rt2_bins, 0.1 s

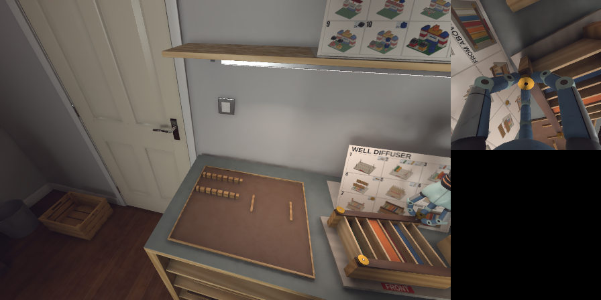R 576 -369 998, 0 0 -100, -63 77 0, 23, tips 0 -19 145, 17 9 146, -17 9 146. Base. Camera 55 229 1574, 78 18 -60, 22 -98 0

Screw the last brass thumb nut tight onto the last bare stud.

0 128 128 126 128 128 128 241 128 128 128 128 128 128 128 128 128 128 128 128
